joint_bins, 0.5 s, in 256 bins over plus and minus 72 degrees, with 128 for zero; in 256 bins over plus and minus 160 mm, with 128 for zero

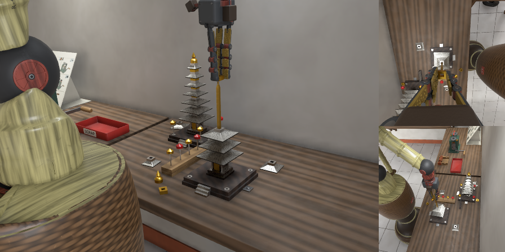R joints 13 -8 35 98 0 55 78, 494 -103 321, 0 0 -100, -100 1 0, 21. Torso joints 253. Base. Camera -257 -604 514, 73 59 -35, 61 -79 -5

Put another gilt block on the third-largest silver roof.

128 132 133 129 128 118 128 0 128 128 128 128
